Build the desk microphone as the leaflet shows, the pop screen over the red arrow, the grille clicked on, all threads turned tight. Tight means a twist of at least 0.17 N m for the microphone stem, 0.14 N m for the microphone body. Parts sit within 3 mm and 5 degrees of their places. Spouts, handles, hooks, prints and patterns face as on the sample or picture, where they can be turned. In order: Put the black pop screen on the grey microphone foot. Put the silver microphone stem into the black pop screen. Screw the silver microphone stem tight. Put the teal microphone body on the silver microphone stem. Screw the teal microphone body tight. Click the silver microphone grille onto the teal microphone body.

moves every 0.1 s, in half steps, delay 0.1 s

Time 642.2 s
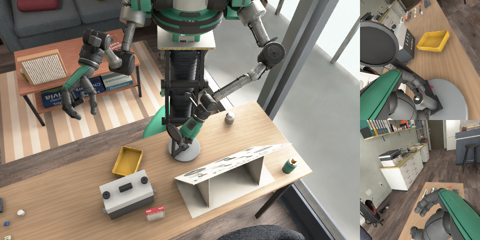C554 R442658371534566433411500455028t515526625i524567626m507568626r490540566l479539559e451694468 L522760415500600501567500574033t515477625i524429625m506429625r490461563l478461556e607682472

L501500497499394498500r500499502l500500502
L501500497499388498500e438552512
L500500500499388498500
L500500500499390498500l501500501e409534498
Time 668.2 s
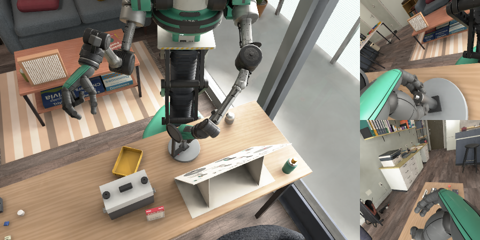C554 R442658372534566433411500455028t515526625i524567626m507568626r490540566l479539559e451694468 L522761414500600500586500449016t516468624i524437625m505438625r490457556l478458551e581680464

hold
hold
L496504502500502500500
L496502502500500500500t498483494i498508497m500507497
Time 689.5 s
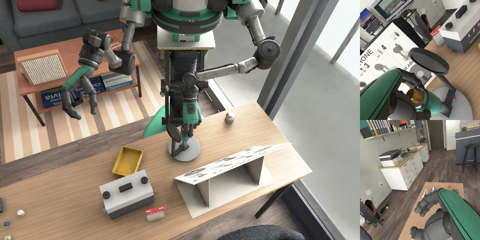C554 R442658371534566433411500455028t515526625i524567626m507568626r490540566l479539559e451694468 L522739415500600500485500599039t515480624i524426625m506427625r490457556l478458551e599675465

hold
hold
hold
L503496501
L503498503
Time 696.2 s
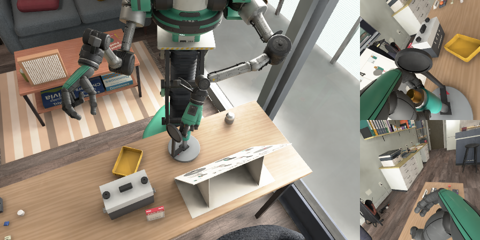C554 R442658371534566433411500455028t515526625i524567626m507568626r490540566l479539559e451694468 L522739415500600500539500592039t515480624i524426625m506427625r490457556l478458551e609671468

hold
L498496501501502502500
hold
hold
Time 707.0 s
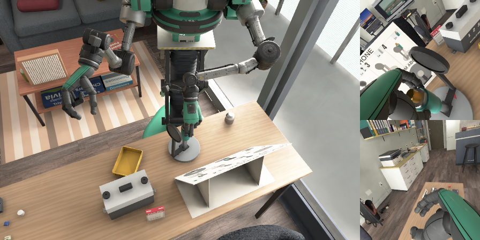C554 R442658371534566433411500455028t515526625i524567626m507568626r490540566l479539559e451694468 L522739415500600500485500599039t515480624i524426625m506427625r490457556l478458551e599677466

L500502500
hold
hold
hold
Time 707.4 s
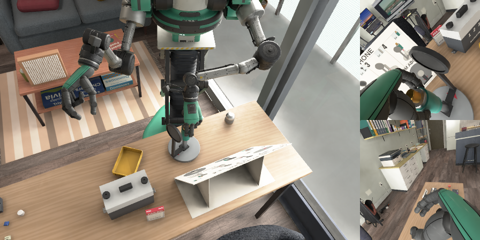C554 R442658371534566433411500455028t515526625i524567626m507568626r490540566l479539559e451694468 L522739415500600500485500599039t515480624i524426625m506427625r490457556l478458551e599677466

L503500497
hold
L501496497
L500496496
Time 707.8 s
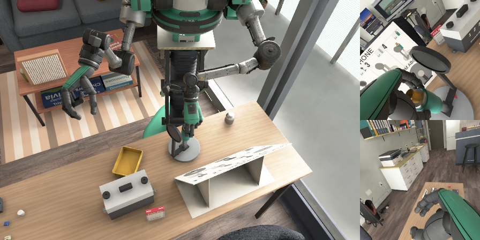C554 R442658371534566433411500455028t515526625i524567626m507568626r490540566l479539559e451694468 L523739415500600500485500599039t515480624i524426625m506427625r490457556l478458551e600677466

L500496494
L497494497
L495494498
hold
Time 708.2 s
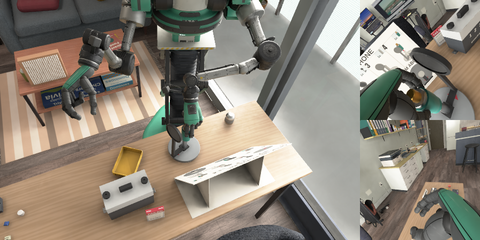C554 R442658371534566433411500455028t515526625i524567626m507568626r490540566l479539559e451694468 L522739414500600500485500599039t515480624i524426625m506426625r490457556l478458551e599677466

L500500500
L501502502
L501504502
L500502500
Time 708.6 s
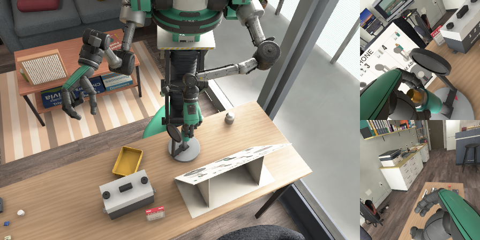C554 R442658371534566433411500455028t515526625i524567626m507568626r490540566l479539559e451694468 L522739414500600500485500599039t515480624i524426625m506426625r490457556l478458551e599677466

L500502500
L499504503
L500502504
L500500504
L499498503
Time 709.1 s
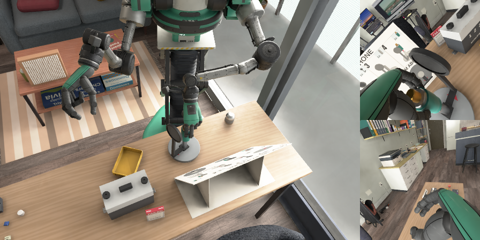C554 R442658371534566433411500455028t515526625i524567626m507568626r490540566l479539559e451694468 L522739414500600500485500599039t515480624i524426625m506426625r490457556l478458551e599677466

L497498503
L495496504
L496496502
L499498498
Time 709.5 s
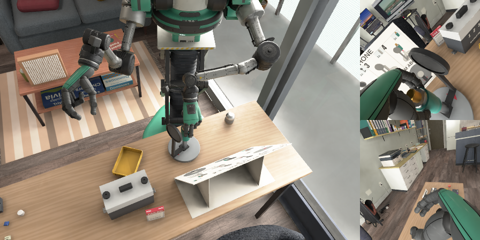C554 R442658371534566433411500455028t515526625i524567626m507568626r490540566l479539559e451694468 L522739415500600500485500599039t515480624i524426625m506426625r490457556l478458551e599677466

L503500497
L502502499
hold
L501504502
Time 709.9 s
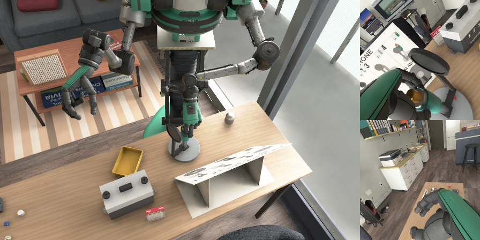C554 R442658371534566433411500455028t515526625i524567626m507568626r490540566l479539559e451694468 L522739414500600500485500599039t515480624i524426625m506426625r490457556l478458551e599677466

L501502502
L499500503
L499498503
L501500502
hold
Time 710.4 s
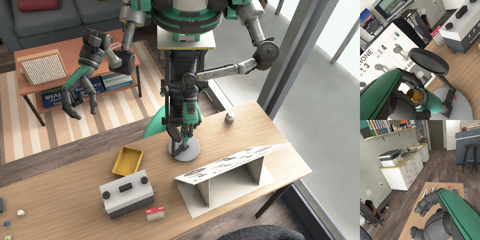C554 R442658371534566433411500455028t515526625i524567626m507568626r490540566l479539559e451694468 L521739415500600500485500599039t515480624i524426625m506426625r490457556l478458551e599678466

hold
L500502500
L500502500
L500500504
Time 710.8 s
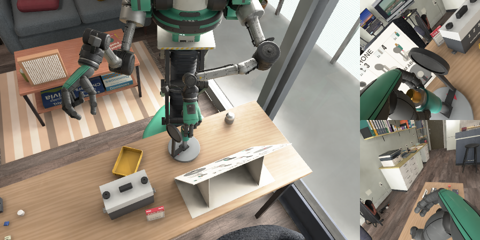C554 R442658371534566433411500455028t515526625i524567626m507568626r490540566l479539559e451694468 L522739415500600500485500599039t515480624i524426625m506426625r490457556l478458551e599678466

L498498505
L500498504
L501494502
hold
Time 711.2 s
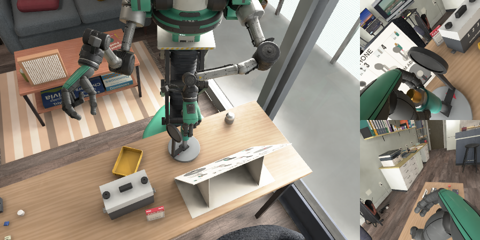C554 R442658371534566433411500455028t515526625i524567626m507568626r490540566l479539559e451694468 L521739415500600500485500599039t515480624i524426625m506426625r490457556l478458551e599678466

L500498500
hold
L498502501
L500502500
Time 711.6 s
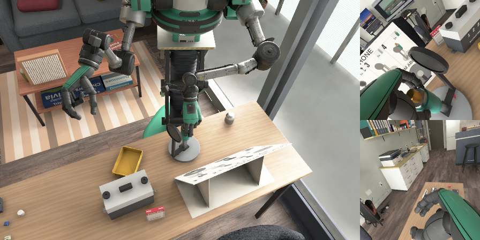C554 R442658371534566433411500455028t515526625i524567626m507568626r490540566l479539559e451694468 L522739415500600500485500599039t515480624i524426625m506426625r490457556l478458551e599678466

L500504500
hold
L500502500
hold
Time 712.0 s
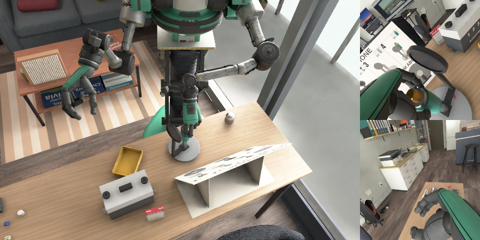C554 R442658371534566433411500455028t515526625i524567626m507568626r490540566l479539559e451694468 L522740415500600500485500599039t515480624i524425625m506426625r490457556l478458551e599678466

L501502502
L501504502
hold
L500506500
L500504500
hold
L501502502
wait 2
L501500502
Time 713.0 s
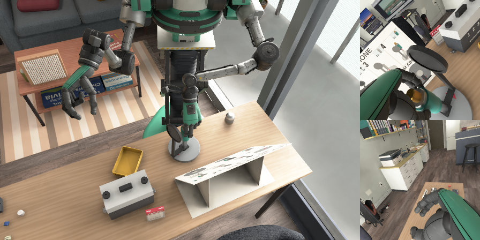C554 R442658371534566433411500455028t515526625i524567626m507568626r490540566l479539559e451694468 L522740415500600500485500599039t515480624i524425625m506426625r490457556l478458551e599678467

L501498502
hold
L502496499
L498496501
hold
L498498501
L498500501
L499502503
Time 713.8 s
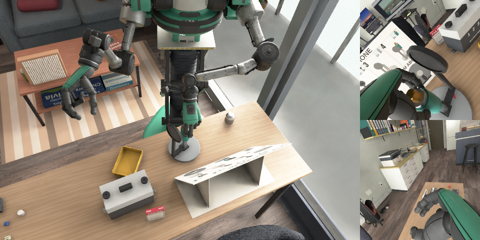C554 R442658371534566433411500455028t515526625i524567626m507568626r490540566l479539559e451694468 L521740415500600500485500599039t515480624i524426625m506426625r490457556l478458551e599678466

L499504503
L498504501
L500504500
L500502500
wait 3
L500500500
L499498503
hold
L499498503
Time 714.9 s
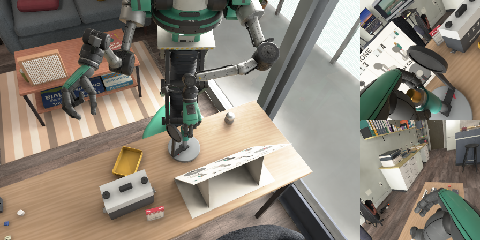C554 R442658371534566433411500455028t515526625i524567626m507568626r490540566l479539559e451694468 L521740415500600500485500599039t515480624i524425625m506426625r490457556l478458551e599679467

L501494502
L501496502
L501498502
L501500502
L500502500
L500504500
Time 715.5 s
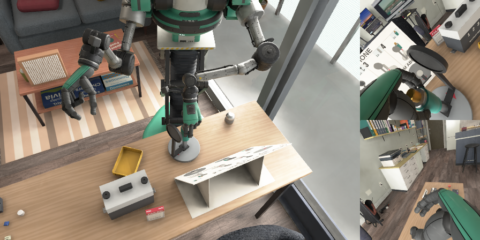C554 R442658371534566433411500455028t515526625i524567626m507568626r490540566l479539559e451694468 L522740415500600500485500599039t515480624i524425625m506426625r490457556l478458551e599679467

L501504502
hold
L503502503502500499500
L505500502
L503500501
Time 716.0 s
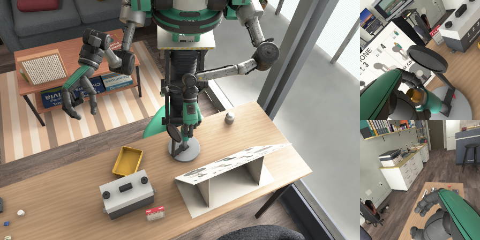C554 R442658371534566433411500455028t515526625i524567626m507568626r490540566l479539559e451694468 L522740415500600500485500599039t515480624i524425625m506426625r490457556l478458551e599679467

L504496498
L504498500
hold
L503500501
L500502500
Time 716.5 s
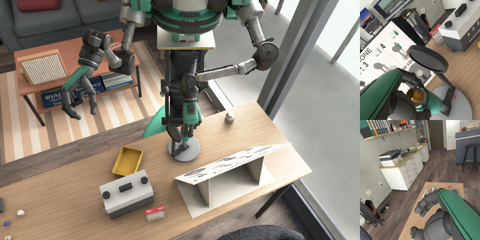C554 R442658371534566433411500455028t515526625i524567626m507568626r490540566l479539559e451694468 L522740415500600500486500599039t516480624i524425625m506426625r490457556l478458551e599679467

L500504500
L503504501
L504502498
L503500497
L499498498
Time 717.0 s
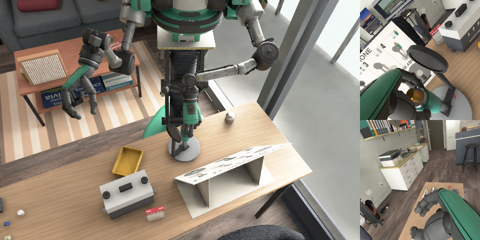C554 R442658371534566433411500455028t515526625i524567626m507568626r490540566l479539559e451694468 L522741415500600500486500599039t516480624i524425625m506427625r490457556l478458551e599679467

L500500500t500483496i499508499
hold
L500502500
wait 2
L498500496
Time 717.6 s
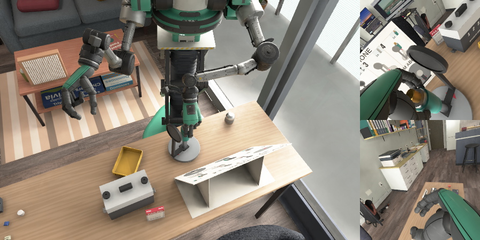C554 R442658371534566433411500455028t515526625i524567626m507568626r490540566l479539559e451694468 L522741415500600500485500599039t515480624i524426625m506427625r490457556l478458551e599679467

hold
L497496499
L497496499
hold
L497498499
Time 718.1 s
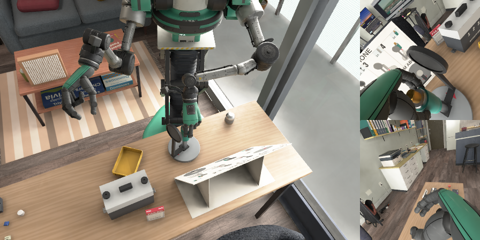C554 R442658371534566433411500455028t515526625i524567626m507568626r490540566l479539559e451694468 L521740415500600501485499599039t514481624i524426625m506427625r490457556l478458551e598679467

L498500501
hold
L498502501
L497502499
L496500500
L495498504
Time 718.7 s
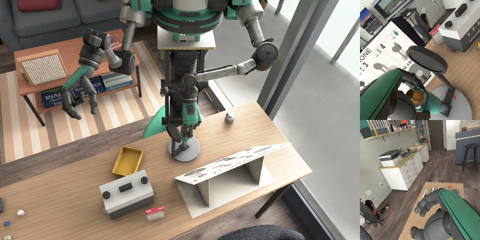C554 R442658371534566433411500455028t515526625i524567626m507568626r490540566l479539559e451694468 L521741415500600500485500599039t514481624i524426625m506427625r490457556l478458551e598679467

L499498503t503482496
hold
L499500503
L499502503
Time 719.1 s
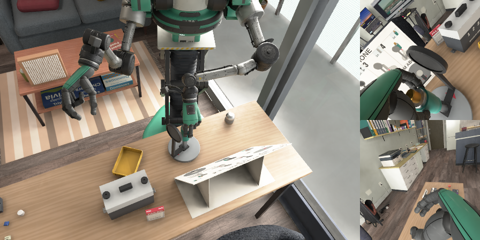C554 R442658371534566433411500455028t515526625i524567626m507568626r490540566l479539559e451694468 L521740415500600500485500599039t514480624i524426625m506426625r490457556l478458551e598679467

hold
L496502502
L495500504
L498498505
L502500504
hold
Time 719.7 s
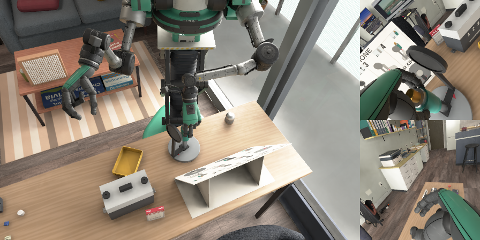C554 R442658371534566433411500455028t515526625i524567626m507568626r490540566l479539559e451694468 L521740415500600500485500599039t514479624i524425626m506426625r490457556l478458551e598679467

hold
L501502502
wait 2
L500494500t503483496i498510498m500510497
L502488499
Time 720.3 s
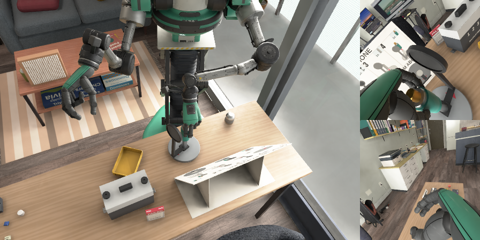C554 R442658371534566433411500455028t515526625i524567626m507568626r490540566l479539559e451694468 L521741415500600500486500599039t515479624i524425626m506426625r490457556l478458551e599679467

L502488499
hold
L500488500
hold
